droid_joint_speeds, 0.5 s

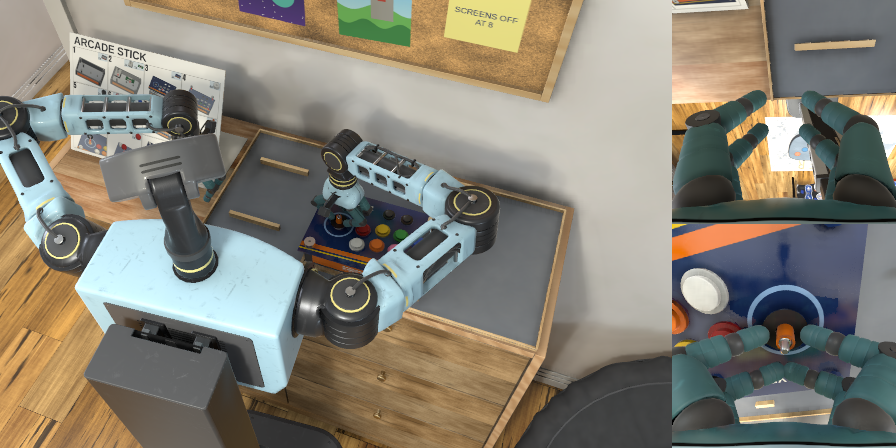R joints 90 41 -99 108 87 -81 -8, 441 -125 74, 0 0 -100, 25 97 0, 23, tips 19 -19 109, 19 20 109, -19 6 108, -19 -7 108. L joints 113 55 -108 126 -79 84 -31, 382 178 160, 0 0 -100, -15 -99 0, 31, tips 18 24 131, 19 -24 131, -19 -24 132, -19 24 131. Torso joints 808. Base. Camera -392 -354 1227, 57 17 -81, 26 -96 -1

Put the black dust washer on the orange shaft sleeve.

[-0.02, -0.01, -0.01, -0.01, -0.02, 0.02, 0.00, 0.93, 0.000, 0.000, 0.000, 0.000, 0.000, 0.000, 0.000, 0.000, 0.000, 0.000, 0.000, 0.000, 0.00, 0.00, 0.00, 0.00, 0.00, 0.00, 0.00, 0.72, 0.000, 0.000, 0.000, 0.000, 0.000, 0.000, 0.000, 0.000, 0.000, 0.000, 0.000, 0.000, 0.000, 0.000, 0.000, 0.000]
